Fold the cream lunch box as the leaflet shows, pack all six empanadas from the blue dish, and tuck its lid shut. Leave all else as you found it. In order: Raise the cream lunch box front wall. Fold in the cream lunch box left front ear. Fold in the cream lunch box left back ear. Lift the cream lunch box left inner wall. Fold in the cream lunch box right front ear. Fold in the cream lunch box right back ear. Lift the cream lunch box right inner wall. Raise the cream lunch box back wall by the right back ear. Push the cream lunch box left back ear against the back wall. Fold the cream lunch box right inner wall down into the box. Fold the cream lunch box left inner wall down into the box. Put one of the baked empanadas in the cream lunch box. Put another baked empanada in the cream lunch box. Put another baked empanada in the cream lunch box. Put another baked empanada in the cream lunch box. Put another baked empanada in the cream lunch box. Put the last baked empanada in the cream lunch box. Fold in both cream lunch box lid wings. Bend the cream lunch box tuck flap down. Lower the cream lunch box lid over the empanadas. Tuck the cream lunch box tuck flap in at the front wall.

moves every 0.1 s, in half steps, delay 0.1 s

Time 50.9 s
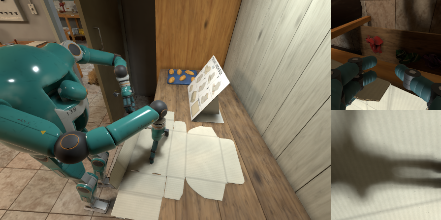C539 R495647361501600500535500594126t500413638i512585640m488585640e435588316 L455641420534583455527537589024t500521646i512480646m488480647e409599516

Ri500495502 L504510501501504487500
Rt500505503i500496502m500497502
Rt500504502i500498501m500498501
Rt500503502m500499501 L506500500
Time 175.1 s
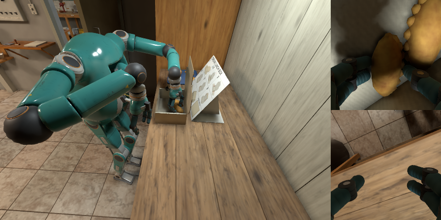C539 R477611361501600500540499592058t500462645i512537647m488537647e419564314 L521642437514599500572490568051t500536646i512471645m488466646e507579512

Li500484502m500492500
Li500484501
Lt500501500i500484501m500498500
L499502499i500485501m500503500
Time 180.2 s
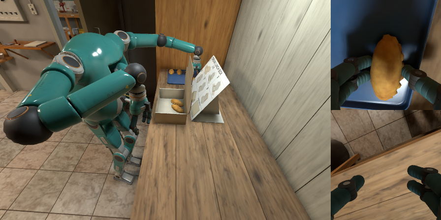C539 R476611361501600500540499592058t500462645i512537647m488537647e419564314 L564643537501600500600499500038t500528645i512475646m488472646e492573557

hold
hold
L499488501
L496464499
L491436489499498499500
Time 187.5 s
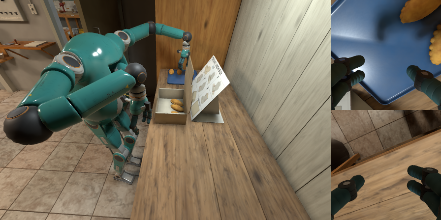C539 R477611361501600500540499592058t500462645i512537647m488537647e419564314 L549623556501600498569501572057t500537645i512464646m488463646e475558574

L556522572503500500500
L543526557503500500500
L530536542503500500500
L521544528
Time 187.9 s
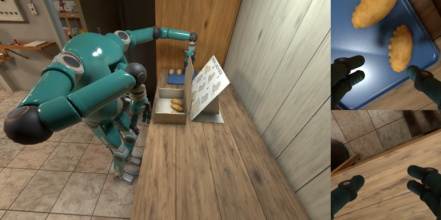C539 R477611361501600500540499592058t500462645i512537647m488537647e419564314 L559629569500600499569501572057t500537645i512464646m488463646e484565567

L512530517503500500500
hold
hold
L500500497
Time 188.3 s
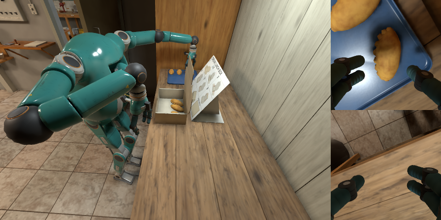C539 R477611361501600500540499592058t500462645i512537647m488537647e419564314 L560633572500600500569500572057t500537645i512464646m488463646e485567565

L500504500t500496500i500504500m500504500
L499518507t500495500i500505500m500505500
L498532511m500505500
L497538509t500496500i500505500m500505500
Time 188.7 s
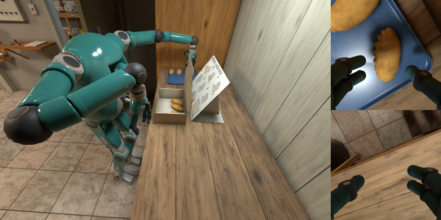C539 R477611361501600500540499592058t500462645i512537647m488537647e419564314 L560635573500600500569500572050t500534645i512467646m488466646e486569565

L500536503t500496500i500505500m500505500
L500530500t500496500i500505500m500505500
L500522500t500496500i500505500m500505500
L500512500t500496500i500505500m500505500
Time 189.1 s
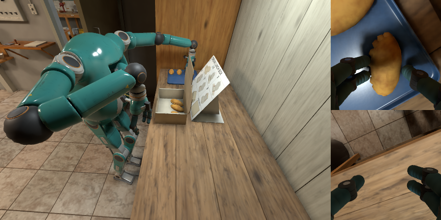C539 R477611361501600500540499592058t500462645i512537647m488537647e419564314 L560643573500600500569500572040t500529645i512473646m488472646e486572564

Lt500499500i500500501m500501500
Lt500496499i500502499m500503499
Lt500494499i500504499m500505499
hold
Lt500494498i500504499
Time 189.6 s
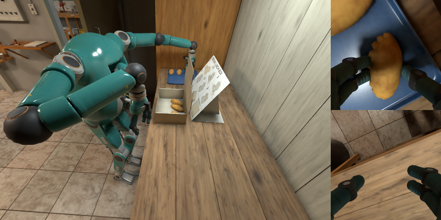C539 R476611361501600500540499592058t500462645i512537647m488537647e419564314 L560643573501600500569500572038t500528645i512474646m488473646e486573564

Li500505499m500505499
Lt500494499
L500500500e501492499
L500484500
L499460499
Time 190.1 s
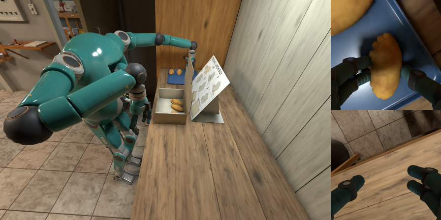C539 R477611361501600500540499592058t500462645i512537647m488537647e419564314 L560642573500600500569500572037t500528645i512474646m488473646e486571564

L492436485
L482422469501502501500
L472436451500502503500
L463460437500500503500
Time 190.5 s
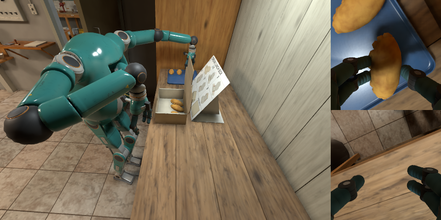C539 R477611361501600500540499592058t500462645i512537647m488537647e419564314 L557629569500600501570499572037t500528645i512474646m488473646e481563569

L451474421500500503500
L439478407500502503500e467468524
L429480392500502506500e474470516
L424484382e487480507
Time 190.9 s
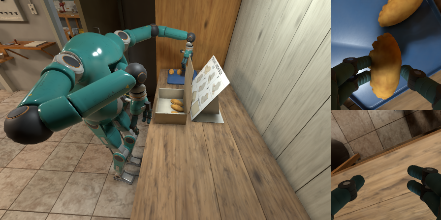C539 R477611361501600500540499592058t500462645i512537647m488537647e419564314 L545623550498600502570500571037t500528645i512474646m488473646e475556574

L421486374500502503500e496488502
L421488368500502503500e511496491
L425488364499502504500
L429492362499502504500
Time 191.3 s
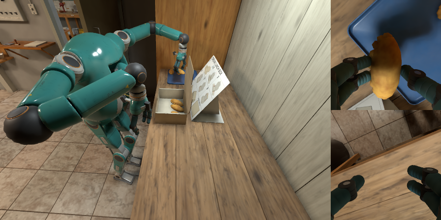C539 R476611361501600500540500592058t500462645i512537647m488537647e419564314 L525620518496600502571501570037t500528645i512474646m488473646e477555572

L438492362499502504500
L448492363500502506500
L461494361e580524413
L469496358499500504500e579522396
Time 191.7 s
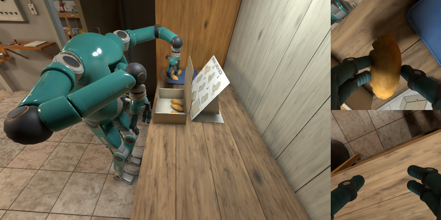C539 R477611361501600500540500592058t500462645i512537647m488537647e419564314 L512618488493600503572503569037t500528645i512474646m488474646e492561557

L473496359499502504500e570520385
L476500368500502503500
L481516397
L488540431499500501500
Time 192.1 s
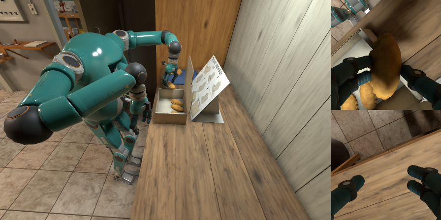C539 R477611361501600500540500592058t500462645i512537647m488537647e419564314 L507619460491600504573504569037t500528645i512474646m488473646e505566533

L495562465499500501500
L497578486
L498578496
L499566499
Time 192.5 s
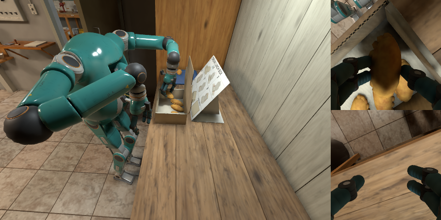C539 R477611361501600500540500592058t500462645i512537647m488537647e419564314 L506635455490599504573505569037t500528645i512474646m488473646e505575528

L500550500
L499536501
L499518501
L501506501t500494499m500506500
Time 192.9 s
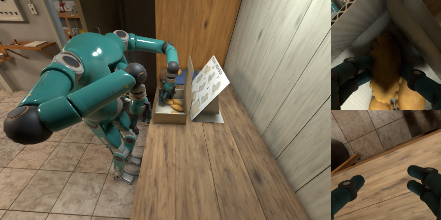C539 R477611361501600500540499592058t500462645i512537647m488537647e419564314 L506643455490599504573505569036t500527645i512476646m488473646e504579528

hold
hold
Lt500495499i500502500m500504499
Lt500498499i500501500m500501499
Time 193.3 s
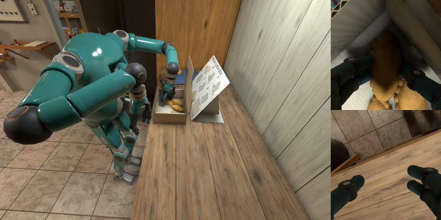C539 R477611361501600500540499592058t500462645i512537647m488537647e419564314 L506643455490599504573505569035t500527645i512476646m488473647e504579528

Lt500501500i500499500m500499500
Lt500502500i500498500m500498500
Lt500503500i500497500m500497500
Lt500505500i500495500m500496500
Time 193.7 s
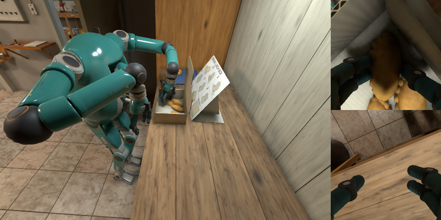C539 R477611361501600500540499592058t500462645i512537647m488537647e419564314 L506643455490599504573505569040t500529645i512474646m488471647e504579528

Lt500510500i500490500m500492500
Lt500511500
Lt500510500
hold
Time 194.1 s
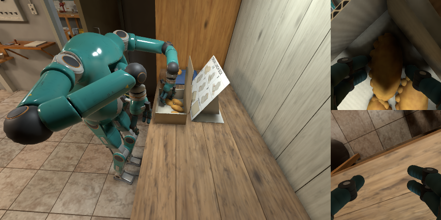C539 R477611361501600500540499592058t500462645i512537647m488537647e419564314 L506643455490599504573505569057t500538645i512465646m488464647e504579528

L500498500t500502500
L500480500t500499500i500499501
L500458500t500497500
L501430499t500497500
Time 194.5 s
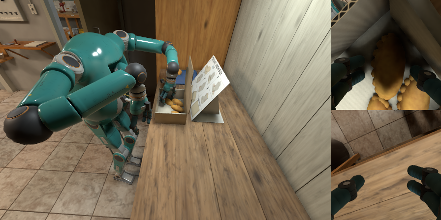C539 R477611361501600500540499592058t500462645i512537647m488537647e419564314 L506640455491599503573505569061t500541645i512463647m488463647e505577528

L501412501t500497500
L506412520500490500500e501446520
L511428544503474500500e493450543
L521458577503454500500
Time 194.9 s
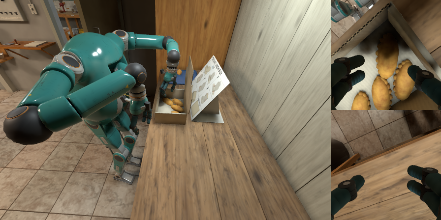C539 R477611361501600500540499592058t500462645i512537647m488537647e419564314 L507622458491600503568504573058t500538645i512463647m488463647e505566533

L527486608503438497500
L532500629503430497500
L534500636504430498500
L534500639506430497500
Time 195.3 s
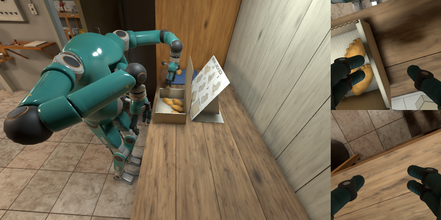C539 R477611361501600500540499592058t500462645i512537647m488537647e419564314 L514618486491600500521502598058t500538645i512463647m488463647e493561557

L535502640506428497500
L537506645506430497500e419460572
L537508650506430497500
L537508650504430496500
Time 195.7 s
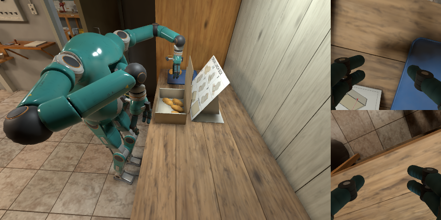C539 R477610361501600500540499592058t500462645i512537647m488537647e419564314 L523619519494600499466499594058t500538645i512463647m488463647e475553573

L535512646504430496500
L537512642506430497500
L534514633506430497500
L530516619504430496500
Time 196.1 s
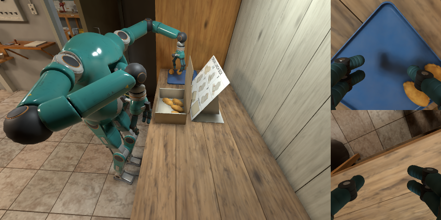C539 R477611361501600500540499592058t500462645i512537647m488537647e419564314 L531622550497600498422498563058t500538645i512463647m488463647e465550579

L527516608504432496500
L522520587506436497500
L518524569506442497500
L513536551503460497500
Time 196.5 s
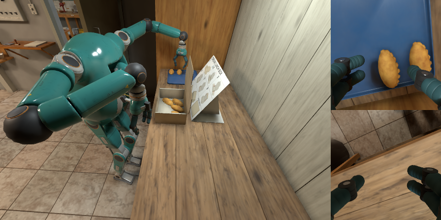C539 R477611361501600500540499592058t500462645i512537647m488537647e419564314 L537627570499600499402499518058t500538645i512463647m488463647e465552580

L508542538501476499500
L503528520501488499500
hold
L501500499
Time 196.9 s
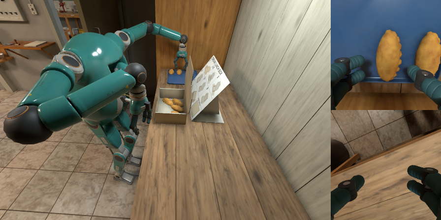C539 R477611361501600500540499592058t500462645i512537647m488537647e419564314 L538633576500600500400500506058t500538645i512463647m488463647e465555580

hold
L500504500t500496500i500504500m500504500
L496520499500502500500t500495500i500505500m500505500e504498498
L493536496500504500500t500495500i500505500m500505500
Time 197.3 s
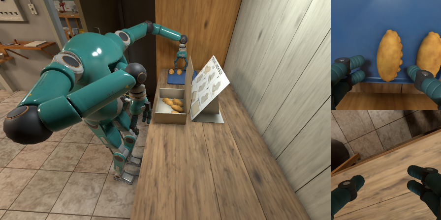C539 R477611361501600500540499592058t500462645i512537647m488537647e419564314 L538635575500600500400500507053t500535645i512466647m488466647e466555579

L496538496500504500500t500495500i500506500m500506500
L496534499t500495500i500506500m500506500
L497528500500502500500t500495500i500506500m500506500
L500522500t500495500i500506500m500506500
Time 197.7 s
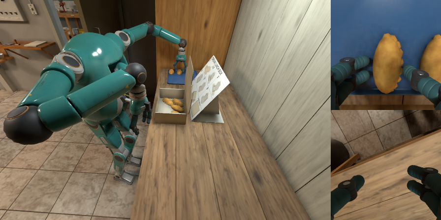C539 R477611361501600500540499592058t500462645i512537647m488537647e419564314 L537641575500600500400500509042t500530646i512472647m488472647e467557579

L500512500t500495500i500506500m500506500
Lt500499500i500506500m500501500
Lt500497499i500502499m500503499
L500506500t500494498i500504498m500506498
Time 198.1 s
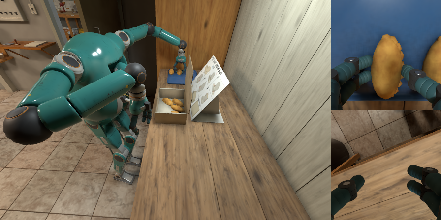C539 R476611361501600500540499592058t500462645i512537647m488537647e419564314 L537643575500600500400500510037t500529646i512476647m488474647e467558579

Lt500492498i500505498
hold
hold
L500484500t500494499
L500460497
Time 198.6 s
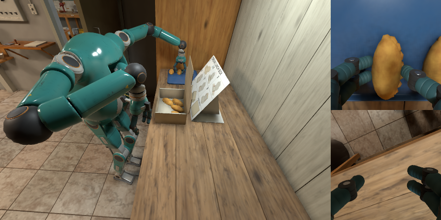C539 R476611361501600500540499592058t500462645i512537647m488537647e419564314 L537643575500600500400500510035t500527645i512476647m488475647e467557579

L498436484500508500500
L492426468500518500500
L489436448499534501500
L485456431497548503500
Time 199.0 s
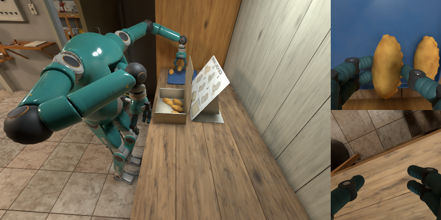C539 R477611361501600500540499592058t500462645i512537647m488537647e419564314 L536629570500600500402500520035t500528645i512476647m488475647e464551580

L482470411494554503500
L480474396494558503500
L475476380494560503500
L472478369494560503500
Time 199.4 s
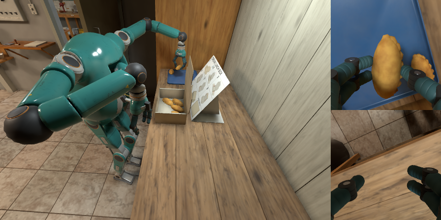C539 R477611361501600500540500592058t500462645i512537647m488537647e419564314 L530622545498600498423500563035t500528645i512476647m488475647e465550579

L471482362494560503500e543514478
L470486357496560504500e556516467
L467488354496560504500
L469490352494560503500
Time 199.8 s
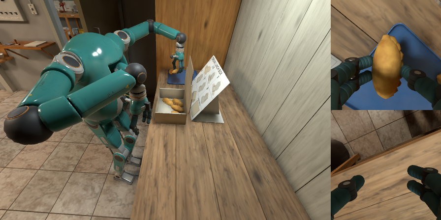C539 R477610361501600500540500592058t500462645i512537647m488537647e419564314 L524618518495600497455500589035t500528645i512476647m488475647e477554572

L469498358494560503500
L470496359494560503500
L470496359494560503500
L469500358494560503500e575524395
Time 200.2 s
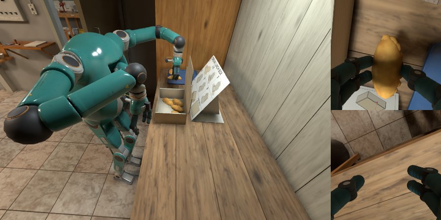C539 R477611361501600500540500592058t500462645i512537647m488537647e419564314 L515617482491600498505503600035t500528645i512476647m488475647e494562554

L467502354494560503500e569518381
L468500357494560503500
L471496371496558502500
L474504388496558502500
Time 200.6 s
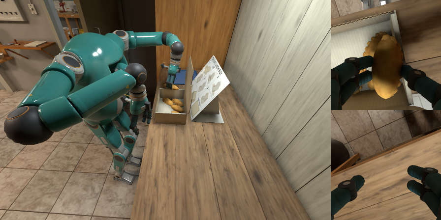C539 R477611361501600500540500592058t500462645i512537647m488537647e419564314 L509617455489599499544506589035t500528645i512476647m488475647e507566526

L481524416496548502500
L487544441496532502500
L493564469496520502500
L497576489497510500500
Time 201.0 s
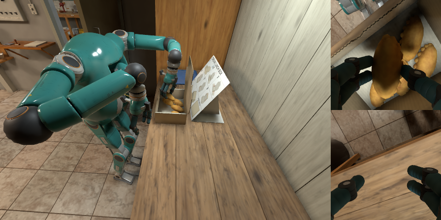C539 R477611361501600500540500592058t500462645i512537647m488537647e419564314 L505626438488599501571508570035t500528645i512476647m488475647e508572512

L497576497
L500564500500500500500
L500548500
L499534501
